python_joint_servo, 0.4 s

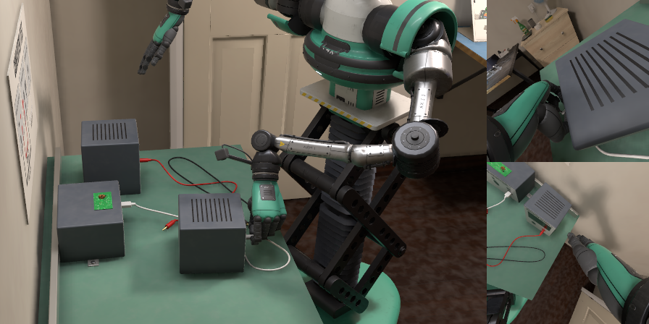R joints 100 85 -82 128 -94 97 -109, 358 -305 1056, -37 20 -91, 79 -45 -42, 30, tips 55 104 74, 27 143 97, 5 153 102, -18 145 97, -40 123 85. L joints 57 39 -79 102 25 -99 126, 488 178 816, 11 -6 -99, -47 -88 0, 0, tips 17 -35 106, 20 -55 108, 7 -45 62, -10 -43 56, -22 -41 51. Torso joints 286. Base. Camera 1312 1096 1710, -57 -66 -49, -78 63 5
right.servo_j([1.738, 1.486, -1.430, 2.229, -1.633, 1.689, -1.898])
right.gripper.move(0.030)
right.move_thumb(0.055, 0.104, 0.074)
right.move_index(0.027, 0.143, 0.097)
right.move_middle(0.005, 0.153, 0.102)
right.move_ring(-0.018, 0.145, 0.097)
right.move_little(-0.040, 0.123, 0.085)
left.servo_j([0.991, 0.672, -1.372, 1.782, 0.428, -1.735, 2.197])
left.gripper.move(0.000)
left.move_thumb(0.017, -0.035, 0.106)
left.move_index(0.020, -0.055, 0.108)
left.move_middle(0.007, -0.045, 0.062)
left.move_ring(-0.010, -0.043, 0.056)
left.move_little(-0.022, -0.041, 0.051)
torso.move(0.286)
base.move(0.000, 0.000, 0.000)

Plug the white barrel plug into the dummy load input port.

right.servo_j([1.738, 1.485, -1.431, 2.227, -1.633, 1.688, -1.899])
right.gripper.move(0.029)
right.move_thumb(0.056, 0.104, 0.075)
right.move_middle(0.005, 0.152, 0.103)
right.move_ring(-0.017, 0.144, 0.098)
left.servo_j([1.001, 0.633, -1.365, 1.742, 0.450, -1.773, 2.188])
left.move_thumb(0.022, -0.056, 0.093)
left.move_index(0.024, -0.035, 0.092)
left.move_middle(0.007, -0.045, 0.063)
left.move_ring(-0.010, -0.043, 0.057)
left.move_little(-0.021, -0.041, 0.051)
